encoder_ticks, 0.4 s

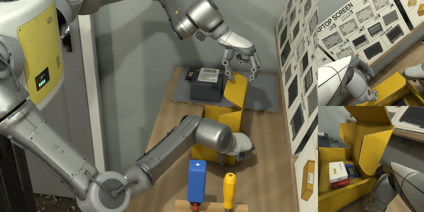R joints 40 10 -50 83 34 -52 32, 640 151 37, -12 32 -94, 82 57 9, 54, tips 13 16 134, 26 86 135, 6 87 135, -11 44 71. L joints 61 71 -67 127 41 -67 74, 645 260 266, 10 -1 -99, -99 9 -11, 38, tips 14 -23 134, 26 -77 136, 7 -78 135, -10 -43 71. Torso joints 825. Base. Camera 612 -914 880, -16 83 -53, 98 18 -1
2502,2157,1475,2997,2435,1455,2410,54,13,16,134,26,86,135,6,87,135,-11,44,71,2745,2860,1290,3492,2514,1282,2893,38,14,-23,134,26,-77,136,7,-78,135,-10,-43,71,825,0,0,2048

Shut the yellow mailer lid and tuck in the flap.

2502,2157,1475,2996,2437,1457,2409,54,13,15,134,26,85,135,6,86,135,-11,44,71,2750,2849,1284,3475,2525,1279,2882,38,14,-23,134,26,-77,136,7,-78,135,-10,-43,71,825,0,0,2048
